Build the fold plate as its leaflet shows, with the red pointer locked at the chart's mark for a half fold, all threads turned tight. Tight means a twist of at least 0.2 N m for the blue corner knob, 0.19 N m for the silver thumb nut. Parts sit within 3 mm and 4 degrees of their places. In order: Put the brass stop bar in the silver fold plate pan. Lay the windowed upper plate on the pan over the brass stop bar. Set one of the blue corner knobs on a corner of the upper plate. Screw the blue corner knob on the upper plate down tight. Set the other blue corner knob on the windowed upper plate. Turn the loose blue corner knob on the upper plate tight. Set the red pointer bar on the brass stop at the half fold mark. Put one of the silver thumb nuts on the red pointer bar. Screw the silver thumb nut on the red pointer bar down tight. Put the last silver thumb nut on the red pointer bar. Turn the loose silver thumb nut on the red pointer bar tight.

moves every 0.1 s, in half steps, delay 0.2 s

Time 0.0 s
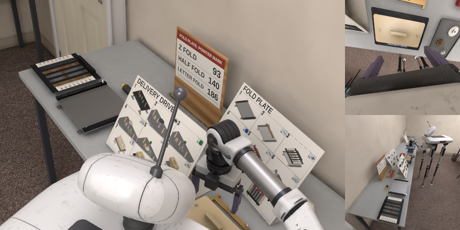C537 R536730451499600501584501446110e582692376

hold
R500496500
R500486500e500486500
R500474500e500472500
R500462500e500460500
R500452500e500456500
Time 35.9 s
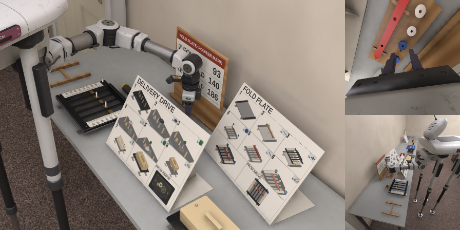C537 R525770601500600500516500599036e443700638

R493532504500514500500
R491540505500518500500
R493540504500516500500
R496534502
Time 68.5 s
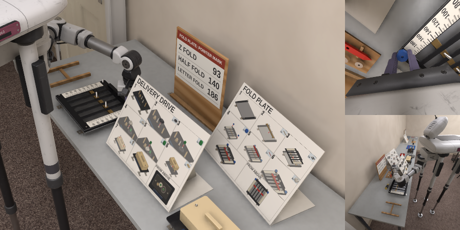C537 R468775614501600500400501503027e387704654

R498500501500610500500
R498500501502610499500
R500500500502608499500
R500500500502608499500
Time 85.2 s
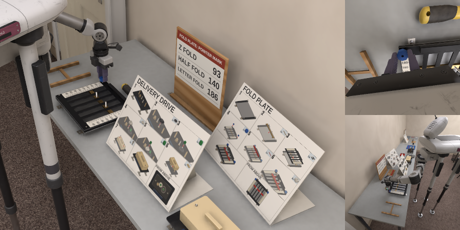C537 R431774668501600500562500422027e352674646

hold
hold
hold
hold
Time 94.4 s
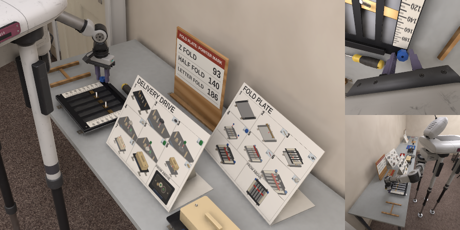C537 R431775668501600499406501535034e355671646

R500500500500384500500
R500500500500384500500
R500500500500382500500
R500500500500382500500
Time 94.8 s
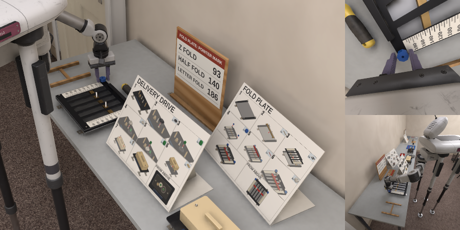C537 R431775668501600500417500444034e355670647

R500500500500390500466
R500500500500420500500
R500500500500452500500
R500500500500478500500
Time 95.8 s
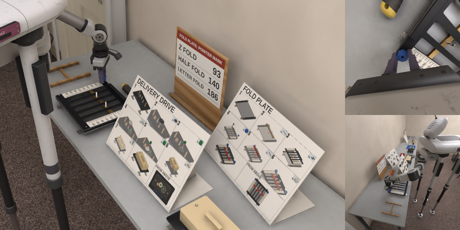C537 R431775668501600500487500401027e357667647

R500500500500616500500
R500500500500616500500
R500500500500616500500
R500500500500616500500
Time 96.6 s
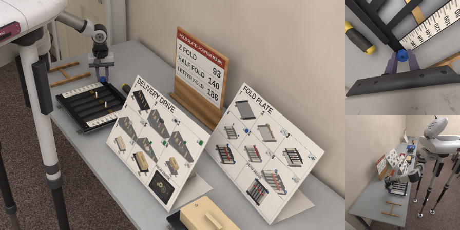C537 R431775667501600499400501494027e355670646

R500500500500616500500
R500500500500616500500
R500500500500616500500
R500500500500618500500
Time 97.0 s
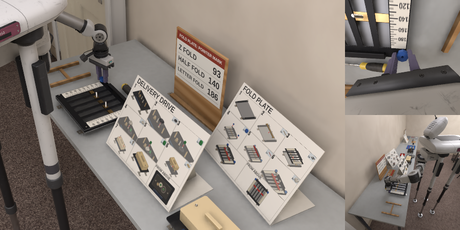C537 R431775667500600499437501577027e354672647

R500500500500618500500
R502500499499616498500
R502500499499616498500
R502500499499616498500
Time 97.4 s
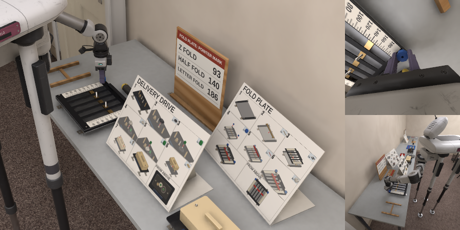C537 R431775668500600499506501600027e354673647

R500500500500616500500
R500500500500618500500
R500500500499618498500
R500500500499616498500
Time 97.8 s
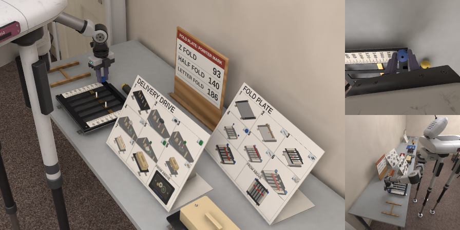C537 R431775668500600499578501563027e354674647

R500500500499616498500
R500500500499616498500
R500500500499616498500
R500500500499612498510
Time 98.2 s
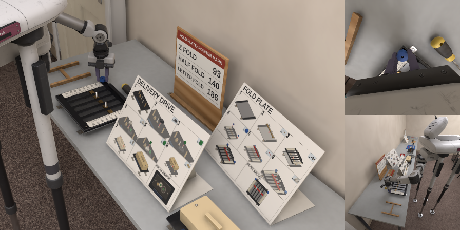C537 R431775668500600500596500473027e353674647

R500500500499582498508
R500500500499548498500
R500500500499520498500
hold
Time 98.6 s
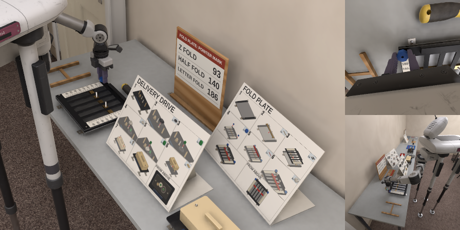C537 R431775668500600500558500418035e353675646

hold
hold
hold
R500500500498454501500
R500500500498406501500
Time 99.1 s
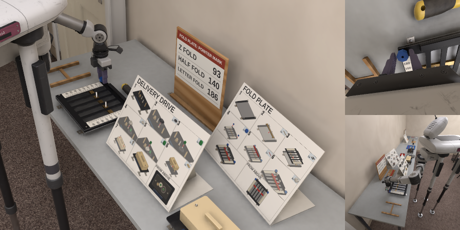C537 R431775668501600500553500415035e352675646

R500500500501386502500
R500500500501384502500
R500500500500384500500
R500500500500384500500
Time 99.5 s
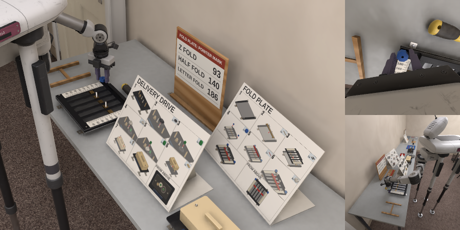C537 R431775668500600500593500463035e353674646

R500500500500384500500
R500500500500382500500
R500502500500382500500
R500500500500384500500
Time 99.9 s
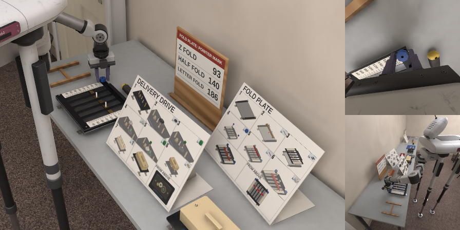C537 R431775668500600499589500545035e354674647

R500500500500384500500e497502499
R500500500500384500500
R502500499500384500500
R502500499500384500500
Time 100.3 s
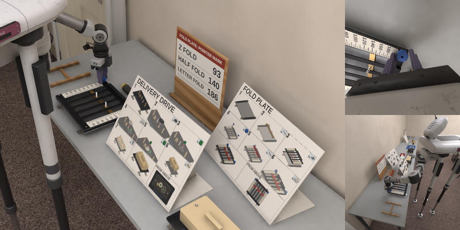C537 R431775668500600499525501597035e354673647

R499500498500382500500
R500500500500382500500
R500500500501384502500
R500500500501384502500
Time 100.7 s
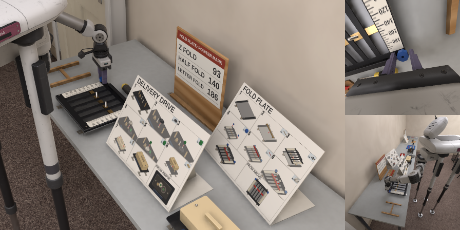C537 R431775667501600499444501583035e354672647

R500500500500384500500
R500500500500384500500
R500500500500384500500e500498500
R500500500500384500500
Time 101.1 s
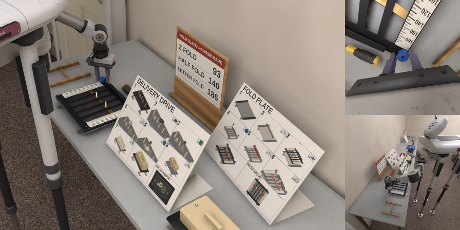C537 R431775667501600499401501514035e355671647

R500500500500382500500
R500500500500382500500
R500500500500384500500
R500500500500390500465
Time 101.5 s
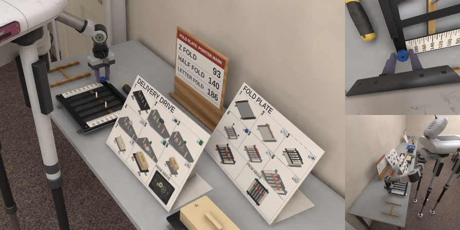C537 R431775667501600500424500435035e355670647

R500500500500418500500
R500500500500452500500
R500500500498480501500
hold
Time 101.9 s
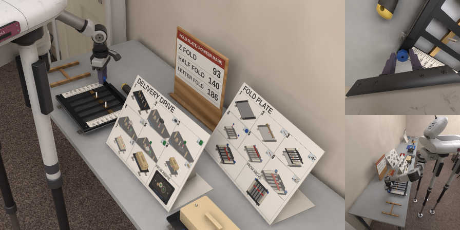C537 R431775668501600500481500402035e356668647

hold
R500500500500500500500
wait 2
R500500500500548500500
R500500500500594500500
R500500500500614500500
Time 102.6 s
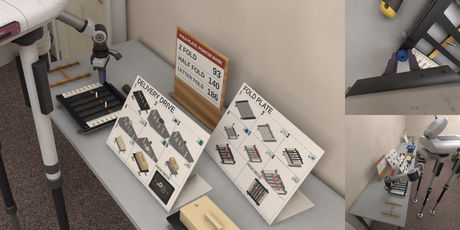C537 R431775668501600500484500401027e356668647

R500500500500616500500
R500500500500618500500
R500500500500618500500
R500500500500616500500
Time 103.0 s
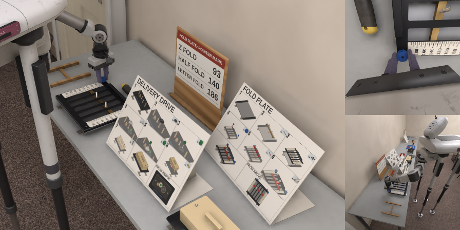C537 R431775667501600500423500436027e356669647

R500500500500616500500
R500500500500616500500
R500500500500616500500
R500500500500616500500
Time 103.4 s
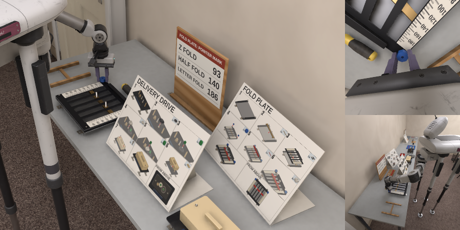C537 R431775667501600499401501515027e355671647

R500500500500618500500
R500500500500618500500
R500500500500616500500
R502500499500616500500
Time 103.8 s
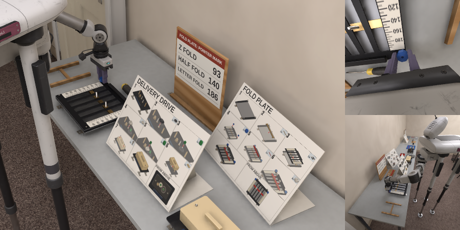C537 R431775667500600499445501584027e354672647

R502500499499618498500
R502500499499618498500
R502500499499616498500
R502500499499616498500
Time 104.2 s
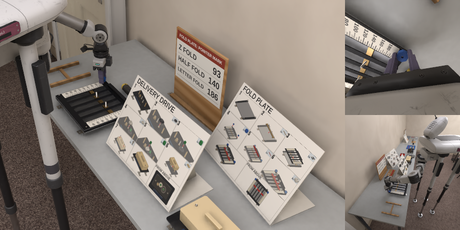C537 R431775668500600499526501596027e354673647

R502500499499616498500
R502500499499616498500
R500500500499618498500
R500500500499618498500
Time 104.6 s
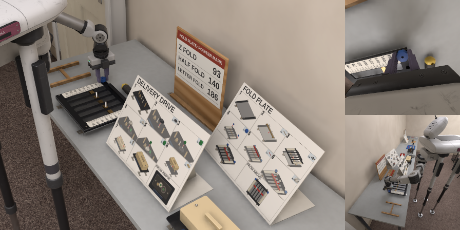C537 R431775668500600500589500545027e354674647

R500500500499616498500
R500500500499616498500
R500500500499610498510
R500500500497582499508
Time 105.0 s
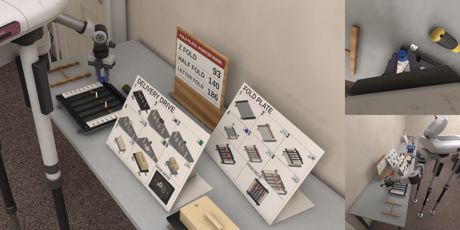C537 R431776668500600500593500463027e353674647

R500500500498548501500
R500500500500520500500
R499500498499506498500
hold
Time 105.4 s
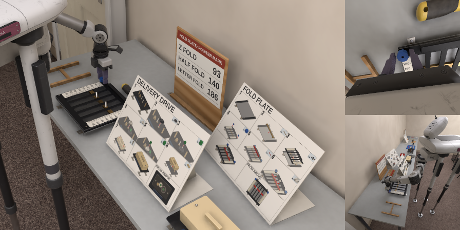C537 R431776668500600500554500416035e353675647

hold
hold
hold
R500500500501452502500
R500500500501404502500
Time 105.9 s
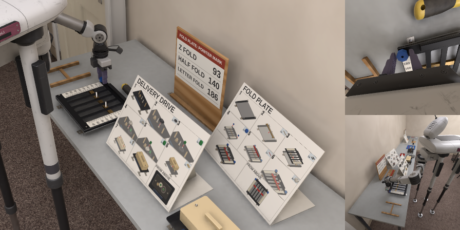C537 R431776667501600500553499415035e353675646

R500500500500382500500
R500500500500380500500
R500500500500378500500
R500500500500378500500
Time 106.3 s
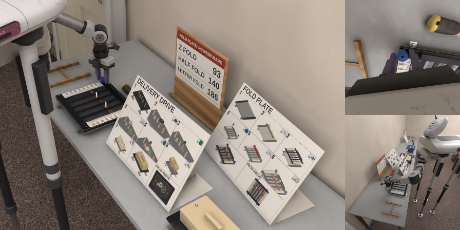C537 R431776667500600500589500455035e353674647

R500500500500380500500
R500500500500380500500e500504500
R502502499500380500500
R500502500500380500500
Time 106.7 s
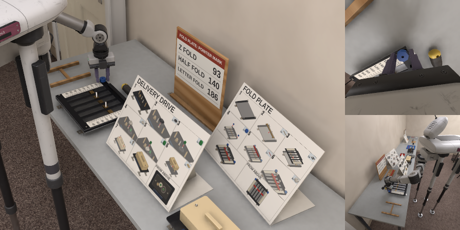C537 R431776667500600499592500540035e354673647

R501500502500380500500
R500498500500378500500
R500500500500378500500
R500500500500380500500
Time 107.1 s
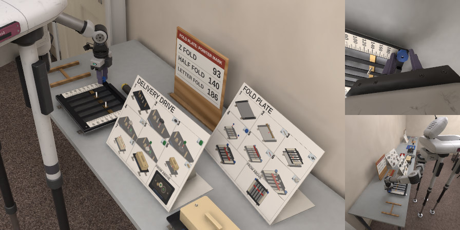C537 R431776668500600499529501596035e354674647

R500500500500380500500
R500500500500380500500
R500500500501380502500
R500500500501380502500e503498501
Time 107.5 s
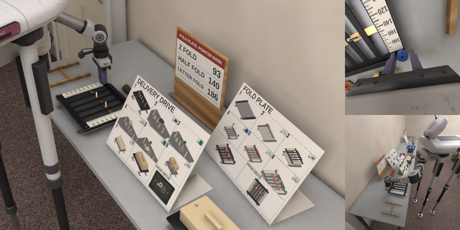C537 R431776668501600499445501583035e354672647

R500500500500380500500
R500500500500378500500
R500500500500378500500
R500500500500386500465
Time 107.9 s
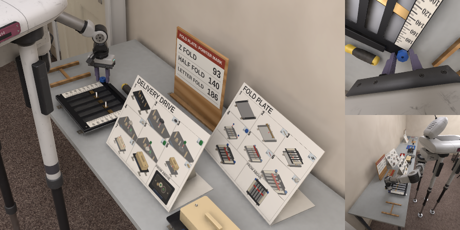C537 R431776667501600499401501512035e355672647

R500500500500416500500
R500500500500452500500
R500500500500480500500
hold
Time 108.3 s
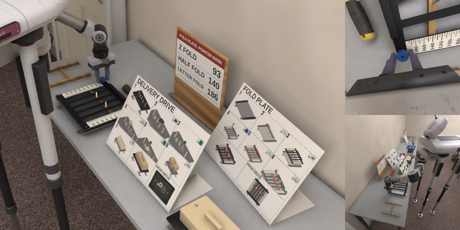C537 R431776668501600500421500439035e355670647

hold
hold
hold
R500500500500542500500
R500500500500586500500
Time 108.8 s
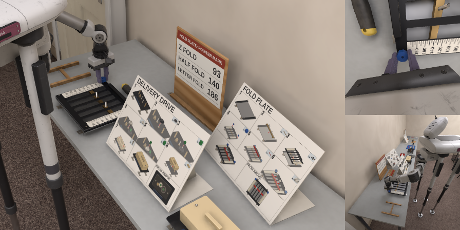C537 R431776667501600500427500432027e355670647

R500500500500606500500
R500500500500606500500
R500500500500606500500
R500500500500606500500
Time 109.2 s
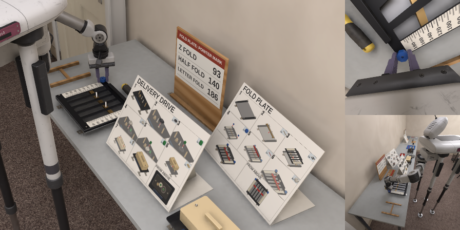C537 R431776667501600499401501484027e355671647

R500500500500606500500
R500500500500608500500
R500500500500608500500
R500500500500606500500
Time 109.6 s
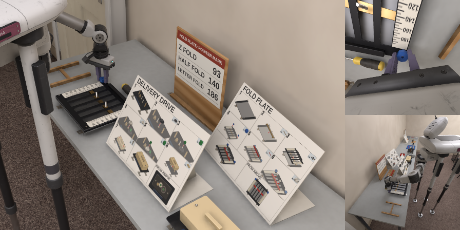C537 R431776667500600499418501557027e355672647

R500500500500606500500
R500500500500606500500
R500500500500606500500
R500500500500604500500
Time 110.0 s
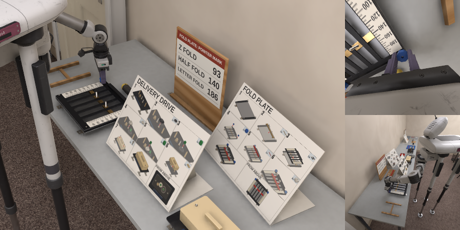C537 R431776668500600500490500600027e354673647

R500500500500588500500
R500500500500568500500
R500500500500556500500
R500500500500554500500
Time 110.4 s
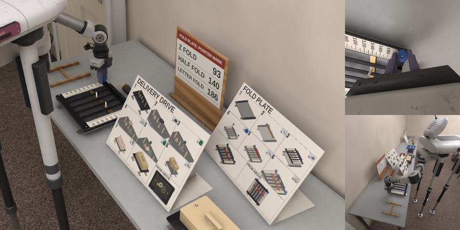C537 R431776668500600500547500588027e354673647

R500500500498554501500
R500500500498556501500
R500500500500556500500
R500500500498552501500
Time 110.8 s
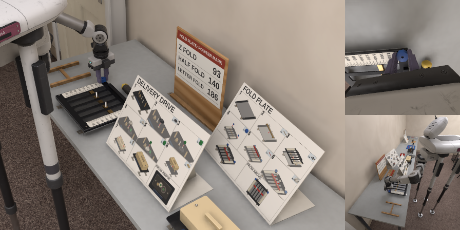C537 R431776668500600500577500564027e354674647

R500500500498540501500
R500500500500498500500
hold
hold
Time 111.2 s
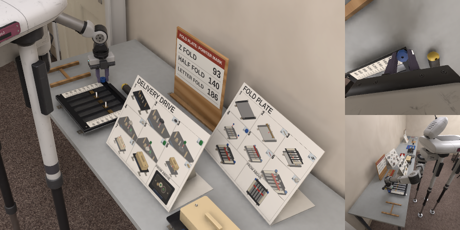C537 R431776668500600500593500537027e354674647

hold
hold
R500500500500540500500
R500500500500574500500
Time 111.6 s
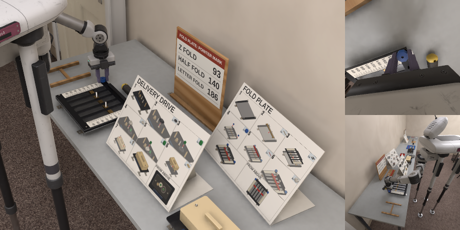C537 R431776668500600500590500544027e354674647

R500500500500560500500
R500500500500526500500
hold
hold
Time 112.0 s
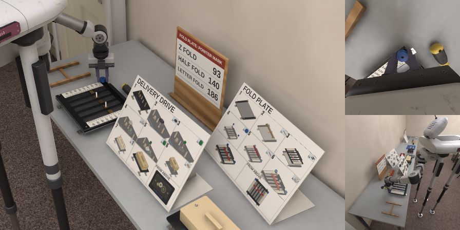C537 R431776668500600500599500510027e353674647

R500500500500502500510
R500500500500502500508
hold
hold
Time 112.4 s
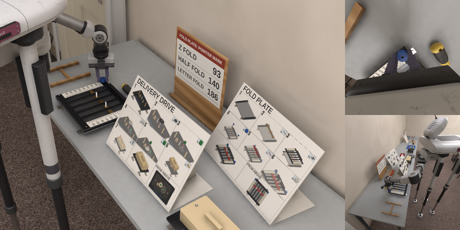C537 R431776668500600500600500510028e353674647

hold
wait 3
R500486500500498500500
R502472499500496500500
R508454494500492500500
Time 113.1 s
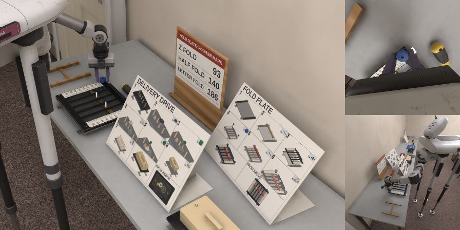C537 R431776668500600500600500509035e353674647

R520446482500490500500
R541460462500488500500
R567482442500486500500
R589500425500486500500
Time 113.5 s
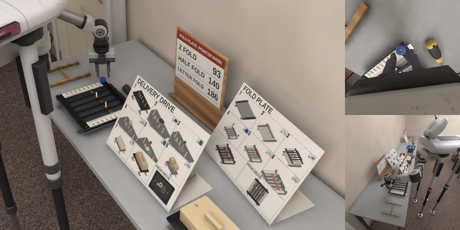C537 R433766665500600500599499515035e355668646

R602506414500484500500
R605508408500482500500
R607508407500482500500
R607508407499482498500
